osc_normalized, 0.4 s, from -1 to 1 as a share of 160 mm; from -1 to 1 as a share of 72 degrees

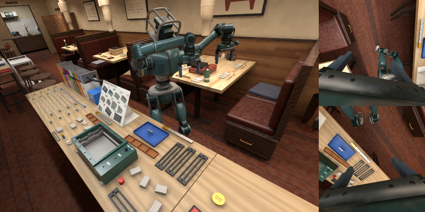R 416 29 432, 0 0 -100, 0 100 0, 110. L 329 352 432, 0 0 -100, 0 -100 0, 110. Base. Camera 1269 -425 814, -81 22 -54, 32 94 -9

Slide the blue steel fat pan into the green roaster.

[-0.005, -0.043, -0.044, 0.000, 0.000, -0.042, -0.27, 0.000, 0.000, 0.000, 0.000, 0.000, 0.000, -1.00, 0.000, 0.000, 0.000]
